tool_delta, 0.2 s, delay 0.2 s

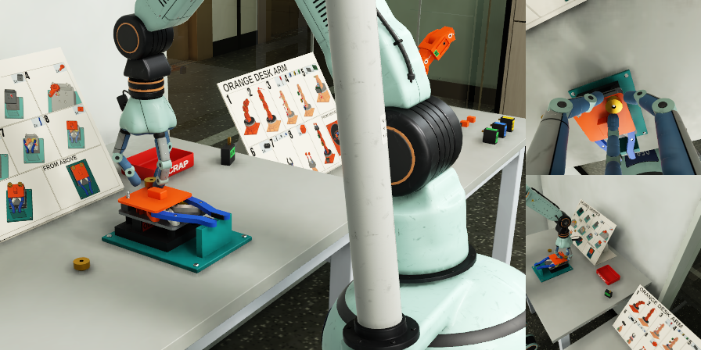R -192 505 1317, 0 100 1, 99 0 10, 34, tips 0 -25 147, 22 13 147, -22 12 146. Base. Camera 1443, 0 35 94, 100 -1 0

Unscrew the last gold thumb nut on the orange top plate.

R500500500499500498488t500507500i493496500m505497500 B500500500
